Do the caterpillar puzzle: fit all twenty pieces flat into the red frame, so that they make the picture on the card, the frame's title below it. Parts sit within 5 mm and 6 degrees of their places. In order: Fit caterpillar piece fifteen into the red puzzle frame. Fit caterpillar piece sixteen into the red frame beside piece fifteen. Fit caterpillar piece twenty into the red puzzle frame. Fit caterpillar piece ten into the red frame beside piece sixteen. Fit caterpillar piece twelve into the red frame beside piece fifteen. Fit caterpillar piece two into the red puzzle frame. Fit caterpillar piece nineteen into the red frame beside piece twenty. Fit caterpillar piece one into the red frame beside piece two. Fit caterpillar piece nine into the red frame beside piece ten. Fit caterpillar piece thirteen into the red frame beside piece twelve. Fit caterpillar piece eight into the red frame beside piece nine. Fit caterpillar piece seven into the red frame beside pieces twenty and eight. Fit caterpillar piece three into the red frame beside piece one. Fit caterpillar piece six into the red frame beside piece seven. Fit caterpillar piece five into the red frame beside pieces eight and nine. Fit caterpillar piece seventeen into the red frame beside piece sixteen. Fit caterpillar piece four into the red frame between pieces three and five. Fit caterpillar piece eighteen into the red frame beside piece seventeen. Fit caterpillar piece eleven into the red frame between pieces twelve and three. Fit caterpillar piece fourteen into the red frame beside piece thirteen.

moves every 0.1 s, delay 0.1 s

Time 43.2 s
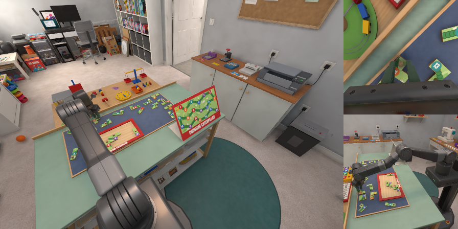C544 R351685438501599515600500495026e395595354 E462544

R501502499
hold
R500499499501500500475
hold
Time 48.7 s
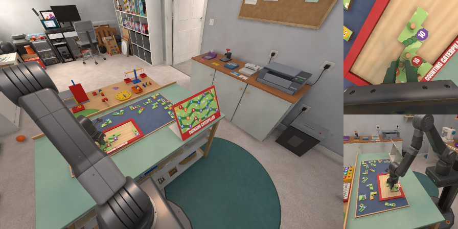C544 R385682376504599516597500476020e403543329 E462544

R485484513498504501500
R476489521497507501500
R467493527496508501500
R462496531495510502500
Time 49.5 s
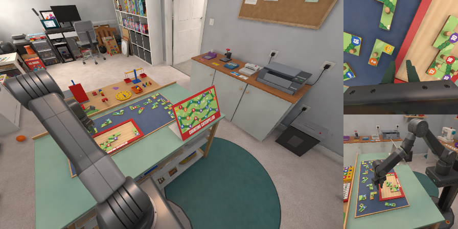C544 R362675396503600505589499455025e398554336 E462544

R477507520497507502500
R485510513498504501500
R492509507500502501500
R497504502
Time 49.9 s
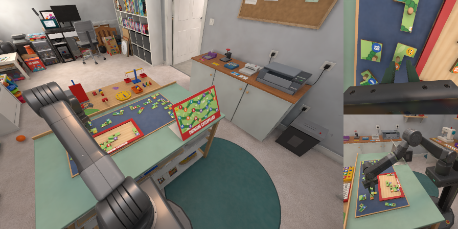C544 R351678405501600500584499446025e394567341 E462544

R500500500
hold
hold
R501503499
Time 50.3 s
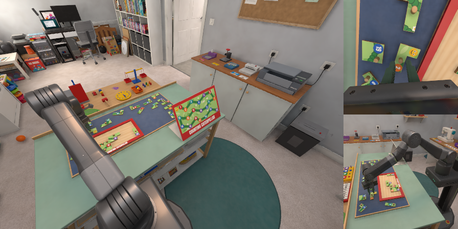C544 R350680406500600500584500446025e393568342 E462544

R501508499
R501512499
R501512500
R500509500
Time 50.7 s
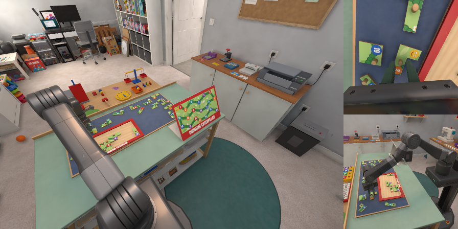C544 R350683405500600500584500446025e393570343 E462544

R500506500
hold
hold
R501499499500500500475
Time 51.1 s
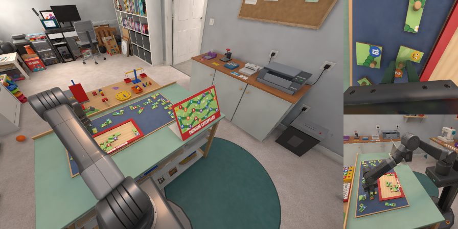C544 R350686406500600500584500446025e392572343 E462544

hold
hold
hold
hold
hold
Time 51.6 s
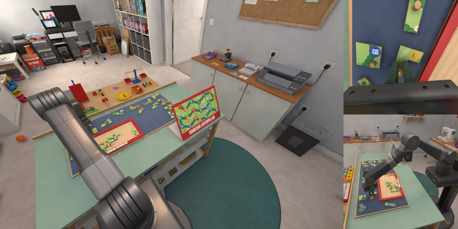C544 R350686405500600500584500446011e392572343 E462544

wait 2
R501490500
R501481499500499500500
R502475498500495500500
R503476496500489500500
R505482493500478500500
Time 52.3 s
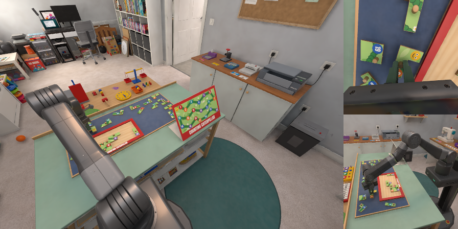C544 R350680405500600500586500449011e393568342 E462544

R506488490499467500500
R508492488499459500500
R509495486500455500500
R509496485500453500500
